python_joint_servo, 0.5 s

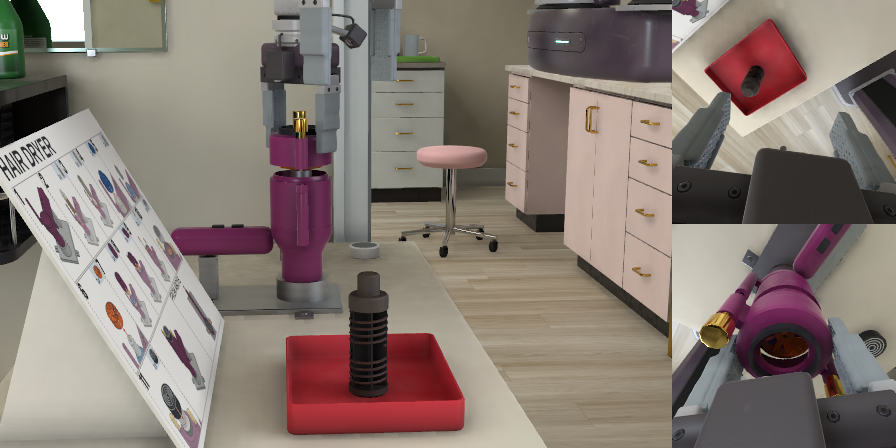R joints -23 42 19 87 0 32 -22, 462 -14 214, 0 0 -100, 70 -71 0, 79. L joints 7 5 42 92 0 39 -52, 417 232 313, 1 0 -100, -71 -70 -1, 94. Torso joints 819. Base. Camera 499 1253 361, -6 -98 -20, -100 7 0
right.servo_j([-0.408, 0.730, 0.330, 1.516, 0.005, 0.560, -0.376])
right.gripper.move(0.079)
left.servo_j([0.120, 0.088, 0.741, 1.613, 0.000, 0.688, -0.909])
left.gripper.move(0.094)
torso.move(0.819)
base.move(0.000, 0.000, 0.000)

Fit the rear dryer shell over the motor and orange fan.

right.servo_j([-0.407, 0.775, 0.347, 1.494, 0.006, 0.518, -0.378])
right.gripper.move(0.069)
